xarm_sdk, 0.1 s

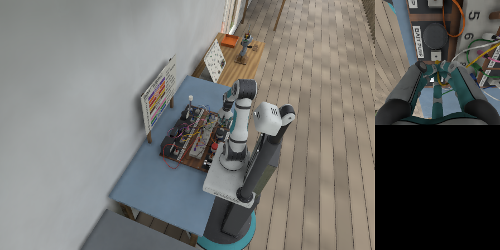R 201 -373 907, 0 1 -100, 59 -81 -1, 1, tips 0 -7 144, 9 -2 145, 6 7 145, -5 7 145, -8 -2 145. Base. Camera 70 810 2196, 21 -62 -76, -93 -37 4
arm.set_servo_cartesian([201.4, -373.0, 907.4, -179.7, -0.4, 36.3])
arm.set_gripper_position(3)
arm.move_thumb(0.0, -7.1, 143.7)
arm.move_index(8.9, -2.3, 144.6)
arm.move_middle(6.1, 6.9, 144.8)
arm.move_ring(-4.7, 7.2, 144.9)
arm.move_little(-7.9, -2.1, 144.6)
base.move(0.0, 0.0, 0.0)

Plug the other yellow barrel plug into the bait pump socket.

arm.set_servo_cartesian([197.5, -373.7, 894.7, -179.9, -0.1, 36.3])
arm.set_gripper_position(196)
arm.move_thumb(0.0, 18.5, 122.0)
arm.move_index(-28.0, 8.8, 106.6)
arm.move_middle(-17.0, -23.2, 107.7)
arm.move_ring(18.2, -24.8, 105.9)
arm.move_little(29.2, 8.8, 106.6)
base.move(-0.1, 0.0, 0.0)
